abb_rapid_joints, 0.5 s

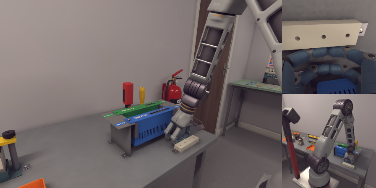R joints 18 27 137 59 14 -167, 698 -79 5, 21 15 -97, -4 99 15, 0, tips 19 -9 129, 18 7 128, -18 6 129, -18 -6 129. Torso joints 379. Base. Camera 336 412 377, 74 -61 -27, -63 -78 3
MoveAbsJ [18.4,27.1,136.7,58.9,14.3,-166.8], vmax, fine, tool0;
g_MoveTo 0.0;
Set_thumb [18.9,-8.9,128.8];
Set_index [18.4,6.7,128.4];
Set_middle [-18.4,6.1,128.9];
Set_ring [-18.4,-5.8,129.2];
Set_torso [378.5];
Set_base [0.0,0.0,0.0];

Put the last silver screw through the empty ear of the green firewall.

MoveAbsJ [16.9,27.2,136.4,58.6,14.1,-165.1], vmax, fine, tool0;
g_MoveTo 0.6;
Set_thumb [18.9,-7.9,129.8];
Set_index [18.4,4.9,128.2];
Set_middle [-18.4,3.6,127.9];
Set_ring [-18.4,-2.9,128.5];
Set_base [0.0,-0.2,0.0];
